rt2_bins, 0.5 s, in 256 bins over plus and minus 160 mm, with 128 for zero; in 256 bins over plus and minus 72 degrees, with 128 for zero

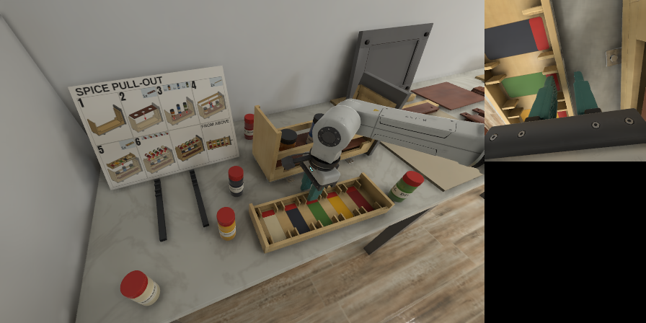R 768 -131 27, 0 0 -100, 100 -5 0, 28. Base. Head -20 46. Camera 518 167 501, 65 -24 -72, -34 -94 0

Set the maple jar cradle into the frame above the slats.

0 127 128 125 128 128 128 255 128 128 128 128 128
